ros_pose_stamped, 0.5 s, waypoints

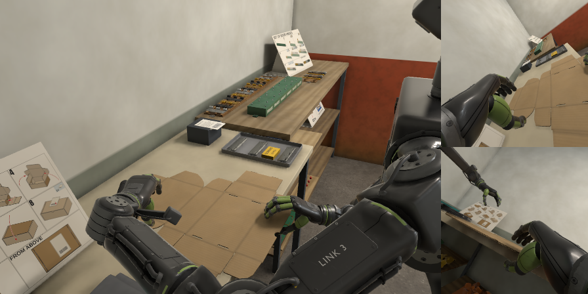R 349 -41 1, 74 48 -48, 47 14 87, 49, tips 15 14 124, 21 79 126, 4 78 125, -12 79 122, -27 79 109. L 559 224 167, 21 -48 -85, -35 77 -52, 62, tips 15 -8 124, 21 -85 126, 4 -85 125, -12 -86 122, -27 -87 109. Base. Camera 113 716 638, 42 -79 -44, -88 -47 -2
right_pose: {position: {x: 0.3485, y: -0.0410, z: 0.0007}, orientation: {x: 0.461, y: 0.724, z: 0.465, w: 0.215}}
right_gripper: {position: 0.0492}
right_thumb: {thumb_x: 0.0150, thumb_y: 0.0140, thumb_z: 0.1244}
right_index: {index_x: 0.0209, index_y: 0.0785, index_z: 0.1256}
right_middle: {middle_x: 0.0041, middle_y: 0.0779, middle_z: 0.1250}
right_ring: {ring_x: -0.0124, ring_y: 0.0789, ring_z: 0.1218}
right_little: {little_x: -0.0274, little_y: 0.0793, little_z: 0.1090}
left_pose: {position: {x: 0.5593, y: 0.2236, z: 0.1675}, orientation: {x: -0.203, y: 0.941, z: -0.267, w: 0.052}}
left_gripper: {position: 0.0622}
left_thumb: {thumb_x: 0.0146, thumb_y: -0.0081, thumb_z: 0.1241}
left_index: {index_x: 0.0210, index_y: -0.0854, index_z: 0.1256}
left_middle: {middle_x: 0.0040, middle_y: -0.0851, middle_z: 0.1252}
left_ring: {ring_x: -0.0124, ring_y: -0.0863, ring_z: 0.1217}
left_little: {little_x: -0.0274, little_y: -0.0874, little_z: 0.1088}
base: {forward: 0.0000, left: 0.0000, turn_left: 0.000}

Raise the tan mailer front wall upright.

right_pose: {position: {x: 0.3490, y: -0.0416, z: 0.0004}, orientation: {x: 0.462, y: 0.725, z: 0.464, w: 0.215}}
right_gripper: {position: 0.0331}
right_thumb: {thumb_x: 0.0150, thumb_y: 0.0216, thumb_z: 0.1244}
right_index: {index_x: 0.0209, index_y: 0.0676, index_z: 0.1256}
right_middle: {middle_x: 0.0042, middle_y: 0.0697, middle_z: 0.1249}
right_ring: {ring_x: -0.0123, ring_y: 0.0692, ring_z: 0.1218}
right_little: {little_x: -0.0275, little_y: 0.0693, little_z: 0.1090}
left_pose: {position: {x: 0.5588, y: 0.2238, z: 0.1678}, orientation: {x: -0.202, y: 0.941, z: -0.268, w: 0.053}}
left_gripper: {position: 0.0621}
left_thumb: {thumb_x: 0.0146, thumb_y: -0.0082, thumb_z: 0.1239}
left_index: {index_x: 0.0209, index_y: -0.0849, index_z: 0.1256}
left_middle: {middle_x: 0.0041, middle_y: -0.0856, middle_z: 0.1252}
left_ring: {ring_x: -0.0125, ring_y: -0.0861, ring_z: 0.1217}
base: {forward: -0.0001, left: -0.0001, turn_left: 0.000}
